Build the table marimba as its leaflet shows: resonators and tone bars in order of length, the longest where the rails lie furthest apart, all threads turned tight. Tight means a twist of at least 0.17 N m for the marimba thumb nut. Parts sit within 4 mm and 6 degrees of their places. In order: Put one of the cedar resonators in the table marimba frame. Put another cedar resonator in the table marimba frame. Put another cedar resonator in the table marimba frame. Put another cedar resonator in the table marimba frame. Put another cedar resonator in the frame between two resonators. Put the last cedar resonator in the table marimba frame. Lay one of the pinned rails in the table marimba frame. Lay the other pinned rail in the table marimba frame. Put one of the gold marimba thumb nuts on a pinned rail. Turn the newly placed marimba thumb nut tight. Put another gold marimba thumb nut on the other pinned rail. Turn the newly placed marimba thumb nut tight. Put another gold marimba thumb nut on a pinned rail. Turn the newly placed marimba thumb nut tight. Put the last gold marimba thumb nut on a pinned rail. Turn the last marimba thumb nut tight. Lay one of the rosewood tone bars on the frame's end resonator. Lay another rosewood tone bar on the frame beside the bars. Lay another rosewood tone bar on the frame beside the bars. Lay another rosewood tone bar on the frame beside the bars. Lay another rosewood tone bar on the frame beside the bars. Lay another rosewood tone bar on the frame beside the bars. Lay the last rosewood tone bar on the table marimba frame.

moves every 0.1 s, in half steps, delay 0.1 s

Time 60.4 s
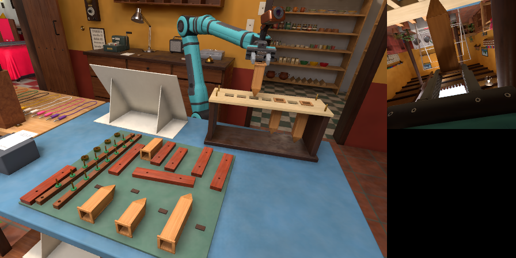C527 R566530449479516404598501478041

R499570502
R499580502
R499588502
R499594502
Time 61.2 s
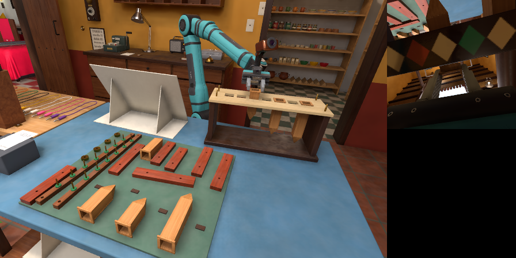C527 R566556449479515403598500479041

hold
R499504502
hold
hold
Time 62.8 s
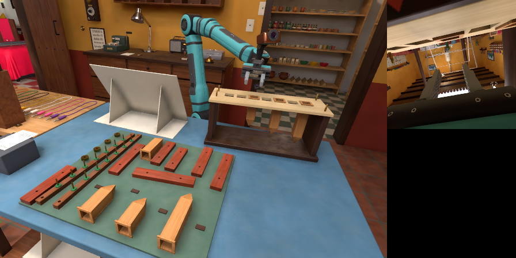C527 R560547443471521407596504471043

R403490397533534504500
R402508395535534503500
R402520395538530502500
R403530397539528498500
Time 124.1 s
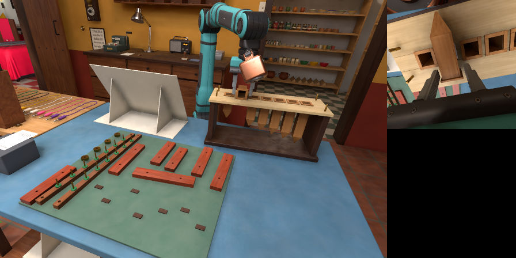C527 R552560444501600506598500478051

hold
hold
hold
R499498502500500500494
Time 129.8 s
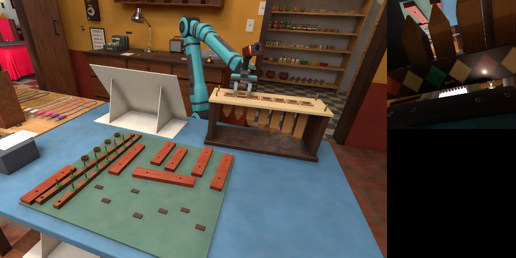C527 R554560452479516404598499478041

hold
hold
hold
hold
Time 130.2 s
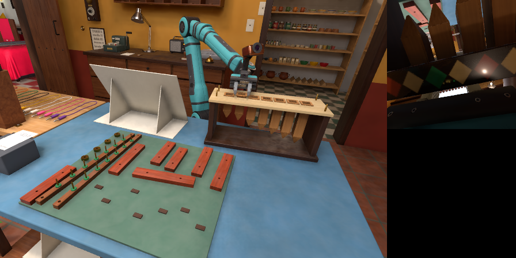C527 R554560452479516404598499478047

R499492502
R494470500502502501500
R483446495504506501494
R453424482507518505500
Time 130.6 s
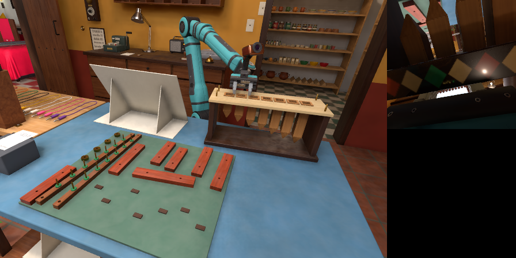C527 R554559452479516404598499478048

R423418467510528506494
R397424455517536507500
R382436449523540507494
R379452448528540507500
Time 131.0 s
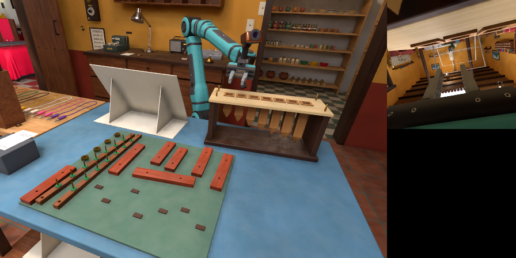C527 R543548447467520408594503467036

R377468447532540506500
R380486450537536504500
R381498453540534503500
R385512455541530499500
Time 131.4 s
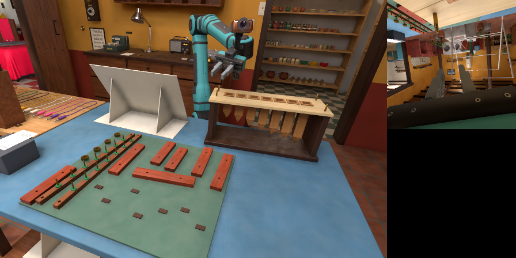C527 R524542438448534422585513449030

R385522455542528497497
R388534456543524493500
R390542457546522492500
R392550457546518488500
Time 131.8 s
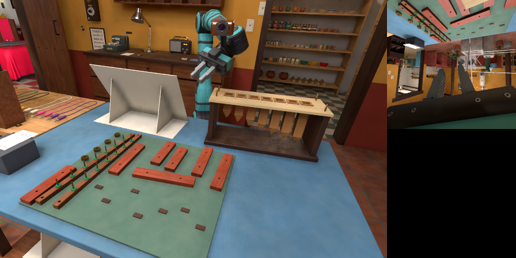C527 R505545431438551441577525441027

R392558457547514484500
R392566457546512482500
R394570458545508479500
R397576457542506476500
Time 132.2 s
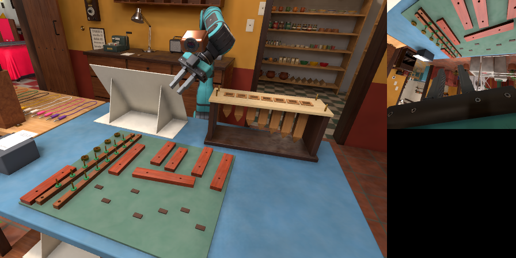C527 R488554423438569463574535442027

R397578455541502471500
R398582453538500468500
R399582451535496465500
R401582452530494462500
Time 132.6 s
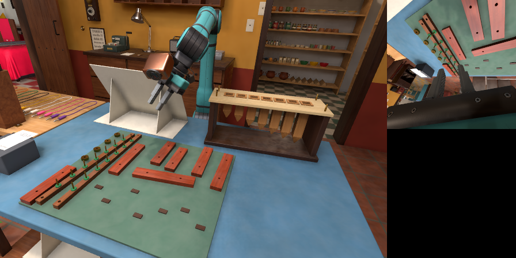C527 R471567416450585482578536449027

R401582452526492461500
R401580450522490459500
R402582448519486458500
R404584449513484456500
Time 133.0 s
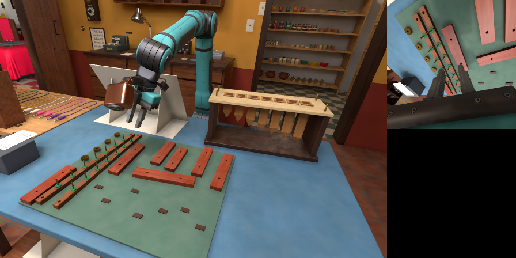C527 R455580408470595496587525458027

R410586451508484458500
R426582460503486465500
R447574471501490475500
R472548485500494485500
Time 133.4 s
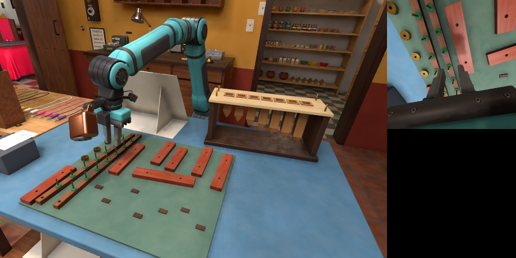C527 R439595400493600500594506467027

R488524493
hold
hold
hold
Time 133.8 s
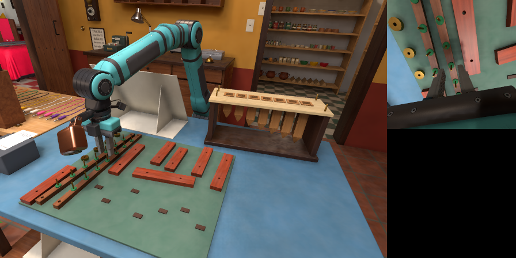C527 R436601397500600500595500469027

hold
hold
R504496501
hold
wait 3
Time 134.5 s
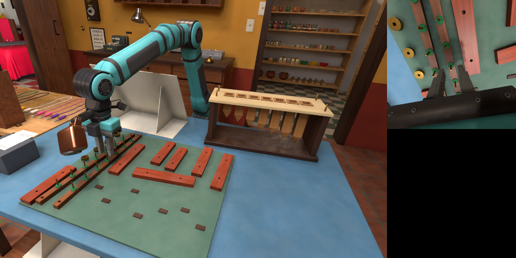C527 R436601397500600500595500469027

R501518503
R499538502
R499554502
R500554500
R501540503
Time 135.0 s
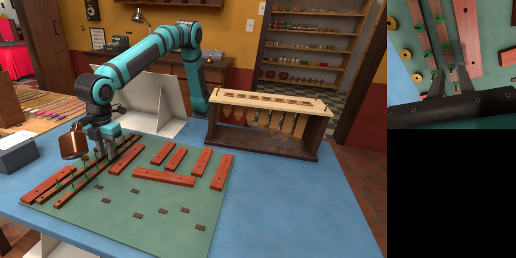C527 R436606397500600500595500469027

R502524501
hold
hold
hold
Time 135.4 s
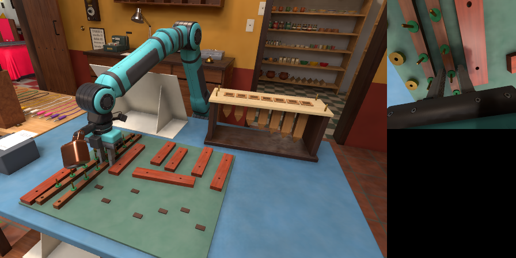C527 R436612397500600500595500469027

R501496503500500500493
hold
hold
R501498503500500500493
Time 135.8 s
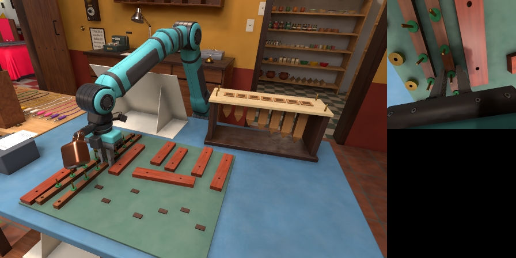C527 R436612397500600500595500469020

hold
R502498501500500500493
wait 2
R502470501
R501440503
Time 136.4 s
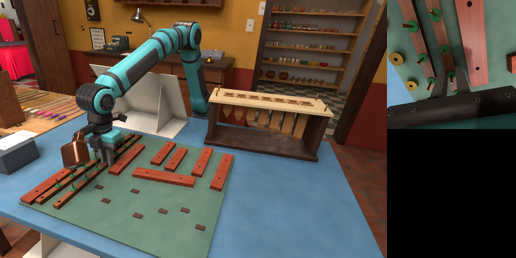C527 R435612397500600500595500469017

R505398504
R513374505499504502500
R529362509499508502500
R546364514500514500500
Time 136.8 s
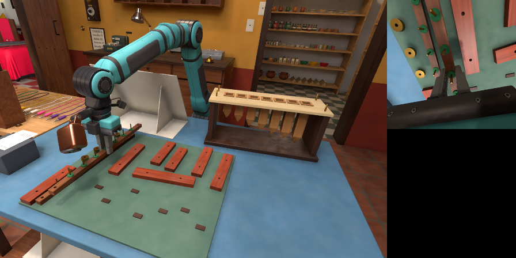C527 R436597398500600500595500468017

R569372521500520500500
R587384526500526500500
R600396529500532500500
R610406531500534500500
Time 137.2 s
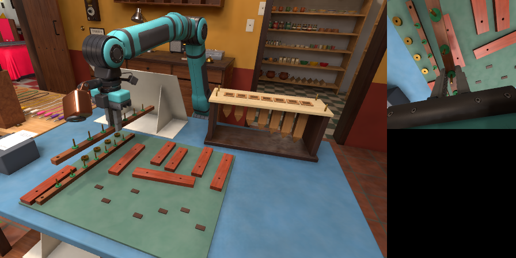C527 R447577400500600500590500457017

R618418534500536500500
R624426534500538500500
R628434535500540500500
R632440537500540500500
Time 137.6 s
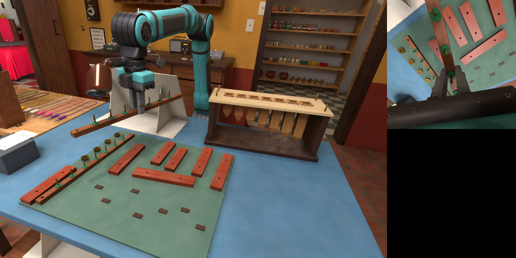C527 R466564405499600500580500439017

R634448538501540498500
R635454538499540497500
R637460541499542497500
R638466544500542500500
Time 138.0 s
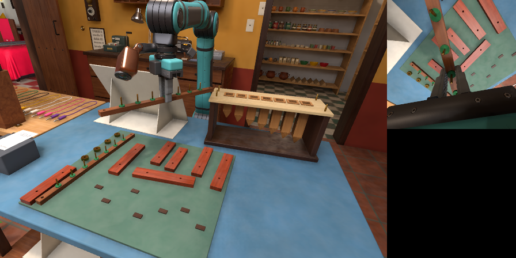C527 R487556411500600500564500423017

R639470544500544500500
R639474544500544500500
R639480544501544498500
R639484544501544498500
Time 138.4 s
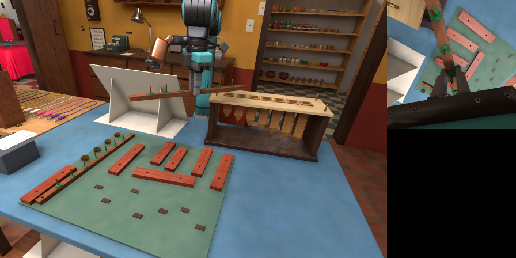C527 R510551418499600500542500409017

R639488544501544498500
R640492542501544498500
R640494542501544498500
R640496542501544498500
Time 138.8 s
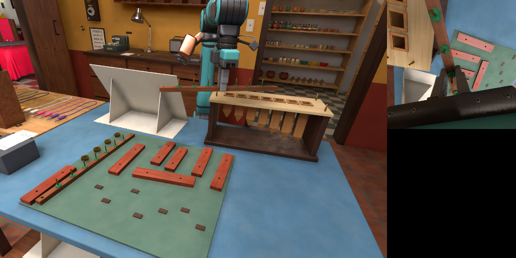C527 R532550424499600500518500402017

R640496542501542498500
R640498542499542497500
R641502541501542498500
R637508541501542498500
